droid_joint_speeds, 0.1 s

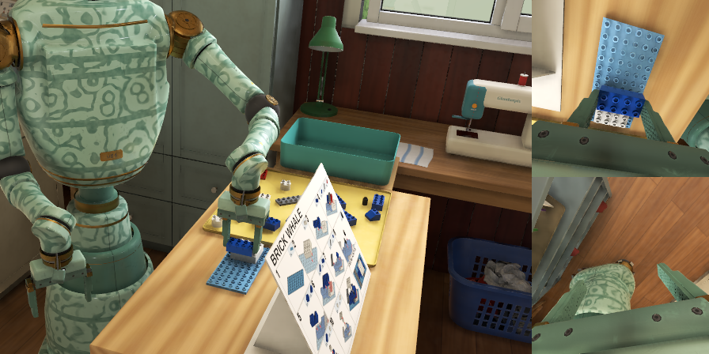R joints 3 -1 -6 96 36 -114 43, 358 -203 713, 0 0 -100, 0 -100 0, 110. L joints 60 27 -66 77 94 -108 30, 521 175 859, -1 0 -100, -76 -65 1, 62. Torso joints 367. Base. Camera 1485 -445 1579, -74 52 -43, 55 84 7

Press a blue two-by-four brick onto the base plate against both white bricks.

[0.00, 0.00, 0.00, 0.00, 0.00, 0.00, 0.00, 0.00, -0.02, -0.11, -0.01, -0.15, -0.10, 0.08, -0.10, 0.52, 0.000, 0.000, 0.000, 0.00]
